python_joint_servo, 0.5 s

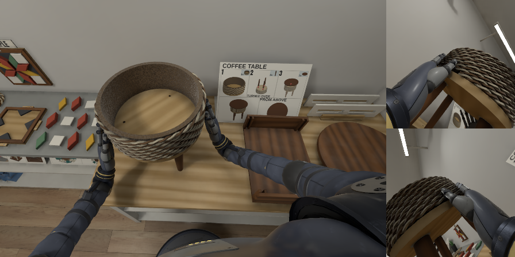R joints 23 25 -58 49 30 84 89, 511 -141 1043, 14 90 41, 74 -37 57, 49, tips 65 82 95, 32 143 97, 5 149 108, -24 147 94, -49 124 81. L joints 17 19 -41 51 13 77 93, 512 107 1042, 13 -91 39, -75 -35 -56, 47, tips 59 -88 92, 34 -144 96, 6 -155 100, -22 -140 103, -49 -124 82. Torso joints 883. Base. Head -17 55. Camera 125 -21 1583, 54 -17 -82, -30 -96 0
right.servo_j([0.396, 0.439, -1.005, 0.855, 0.526, 1.466, 1.547])
right.gripper.move(0.049)
right.move_thumb(0.065, 0.082, 0.095)
right.move_index(0.032, 0.143, 0.097)
right.move_middle(0.005, 0.149, 0.108)
right.move_ring(-0.024, 0.147, 0.094)
right.move_little(-0.049, 0.124, 0.081)
left.servo_j([0.299, 0.327, -0.718, 0.889, 0.226, 1.352, 1.632])
left.gripper.move(0.047)
left.move_thumb(0.059, -0.088, 0.092)
left.move_index(0.034, -0.144, 0.096)
left.move_middle(0.006, -0.155, 0.100)
left.move_ring(-0.022, -0.140, 0.103)
left.move_little(-0.049, -0.124, 0.082)
torso.move(0.883)
base.move(0.000, 0.000, 0.000)
head.move(-0.300, 0.961)

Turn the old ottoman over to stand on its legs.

right.servo_j([0.309, 0.816, -0.874, 1.627, 0.848, 0.680, 1.538])
right.gripper.move(0.043)
right.move_thumb(0.068, 0.087, 0.087)
right.move_index(0.034, 0.146, 0.094)
right.move_middle(0.008, 0.146, 0.110)
right.move_ring(-0.023, 0.148, 0.092)
right.move_little(-0.049, 0.123, 0.082)
left.servo_j([0.180, 0.664, -0.606, 1.668, 0.465, 0.468, 1.798])
left.gripper.move(0.048)
left.move_thumb(0.068, -0.088, 0.087)
left.move_index(0.034, -0.146, 0.093)
left.move_middle(0.005, -0.157, 0.097)
left.move_ring(-0.015, -0.138, 0.104)
left.move_little(-0.050, -0.123, 0.082)
